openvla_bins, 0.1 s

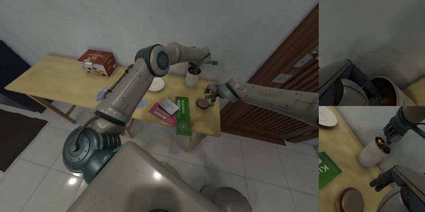R 286 -45 651, 11 54 84, -3 -84 54, 78, tips 15 1 122, 24 94 122, 6 94 123, -8 31 78, -18 32 70. L 246 -252 791, 1 49 87, -13 87 -48, 0, tips 22 -41 121, 21 -57 121, 5 -29 74, -8 -26 67, -19 -29 66. Camera 1371, 0 -54 -84

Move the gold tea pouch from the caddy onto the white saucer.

128 128 128 128 128 128 214 128 128 128 128 128 128 128 128 128 128 128 128 128 128 128 127 120 114 128 128 128 0 128 128 128 128 128 128 128 128 128 128 128 128 128 128 128
